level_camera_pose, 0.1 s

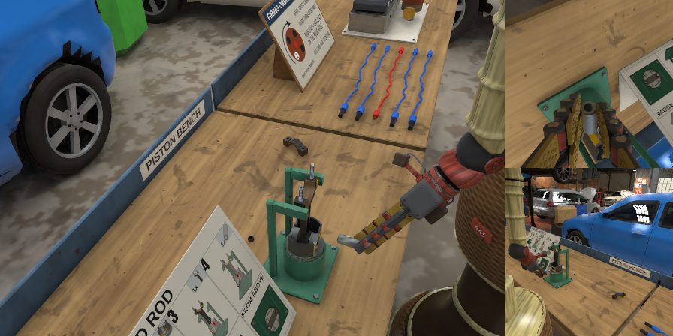R 191 693 565, -65 76 -7, -49 -49 -73, 19. Base. Camera 814, -3 65 76, 100 5 0
R548673391435576493451451427019 B500500500

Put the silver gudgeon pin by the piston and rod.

R541674390433574492462457418010
